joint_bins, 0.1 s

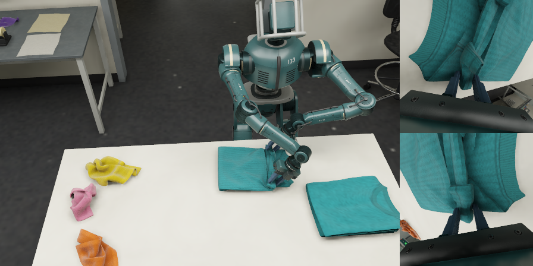R joints 82 -8 -109 46 -99 97 -124, 532 -51 840, -1 -50 -87, 0 87 -50, 30. L joints 78 29 -106 117 69 -46 93, 332 -33 840, 0 -50 -86, 1 -86 50, 30. Torso joints 384. Base. Camera 1621 -370 2281, -70 0 -71, 3 100 -4

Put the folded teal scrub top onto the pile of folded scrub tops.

129 130 130 132 129 127 130 69 130 127 128 129 130 125 129 69 128 128 128 128
